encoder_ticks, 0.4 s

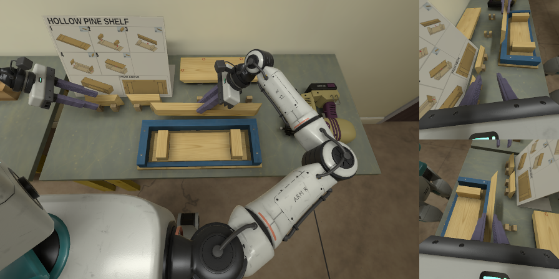R joints 75 59 -71 89 -63 78 -63, 490 -212 149, -1 62 -78, 100 -1 -2, 18. L joints 97 59 -103 96 -54 53 -52, 521 171 158, 16 -65 -74, -97 -25 0, 45. Torso joints 342. Base. Camera 99 -227 738, 41 -2 -91, -3 -100 1
2898,2723,1237,3066,1326,2930,1331,18,3155,2720,879,3135,1430,2654,1451,45,342,0,0,2048

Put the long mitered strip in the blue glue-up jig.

2877,2758,1240,3188,1322,2881,1401,8,3155,2720,879,3135,1429,2653,1452,45,342,0,0,2048
